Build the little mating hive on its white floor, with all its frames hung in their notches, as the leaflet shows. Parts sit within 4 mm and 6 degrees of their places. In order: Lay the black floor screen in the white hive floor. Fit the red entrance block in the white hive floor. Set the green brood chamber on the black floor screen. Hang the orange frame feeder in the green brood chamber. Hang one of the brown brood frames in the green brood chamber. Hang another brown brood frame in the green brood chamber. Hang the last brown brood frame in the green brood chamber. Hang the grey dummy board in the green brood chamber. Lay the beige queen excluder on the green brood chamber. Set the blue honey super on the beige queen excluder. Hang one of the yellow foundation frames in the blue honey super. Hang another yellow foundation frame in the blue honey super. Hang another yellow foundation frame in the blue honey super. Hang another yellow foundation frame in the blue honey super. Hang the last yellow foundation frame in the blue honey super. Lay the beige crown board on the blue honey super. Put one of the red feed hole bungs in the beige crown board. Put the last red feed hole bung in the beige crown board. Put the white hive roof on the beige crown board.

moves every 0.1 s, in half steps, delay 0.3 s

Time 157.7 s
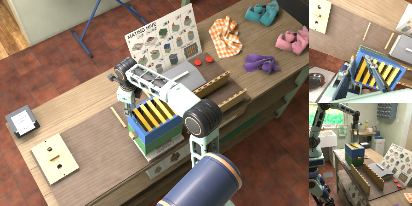C559 R471816432501600500526500597034e534723375

R404546466500472502500
R402548467500470502500
R404548468500470502500
R404548468500472502500
R404548468500472502500
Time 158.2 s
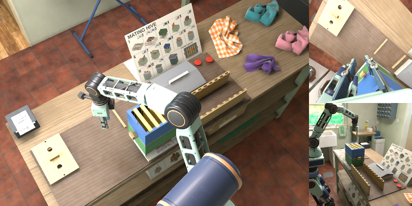C559 R447827424501600500501500600034e523729384

R404548468500472502500
R404550468500472502500
R404552468501472504500
R404552468501472504500
R404552470500472502500
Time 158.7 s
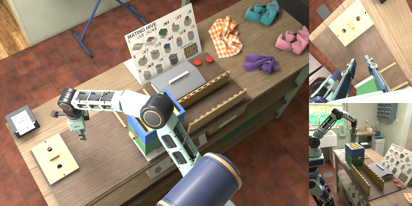C559 R418841414501600499472501596034e499747391

R406556470500474502500
R411558471501474504500
R428554477503478504500
R449546484502486502500
R470534492500492502500
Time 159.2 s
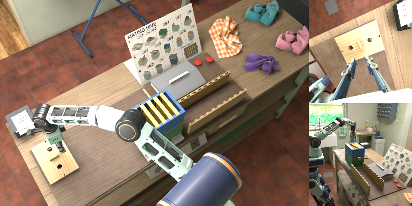C559 R393856406500600498448502586034e477771387

R488522500
R498510502
hold
hold
hold
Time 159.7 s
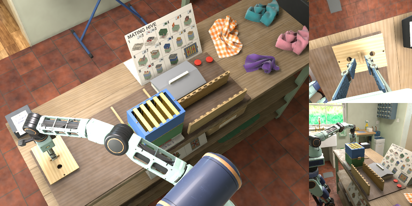C559 R386865404500600499443501582034e470783383

hold
R500508500
R500518500502500500500
R502530502
R500534500
R500530502500502500500
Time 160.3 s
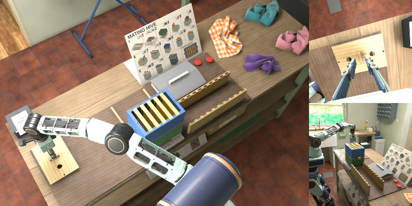C559 R386865404499600499443500582034e470782384

R500520500
R500512500
R500506500
hold
R500500502
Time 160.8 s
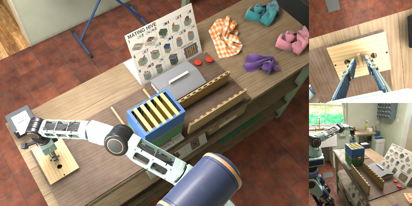C559 R386873404500600500443500582034e470785384

R500500500500500500466
hold
hold
R500500500
hold
hold
